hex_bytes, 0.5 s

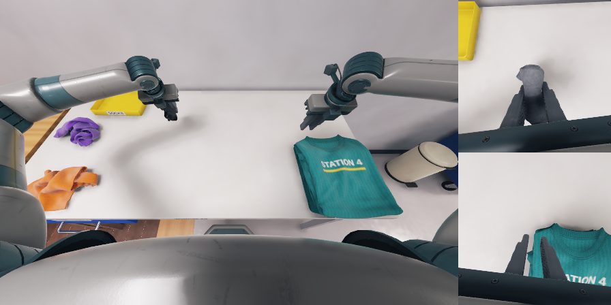R 308 453 411, 0 97 25, 100 0 1, 24. L -263 481 535, -6 90 42, 99 0 14, 28. Base. Head 0 57. Camera 1427, 0 84 54, 100 0 0

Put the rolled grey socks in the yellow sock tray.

8027EE7F88007FF800CF48027EC8017FF800800C8A7EBC4B806800800
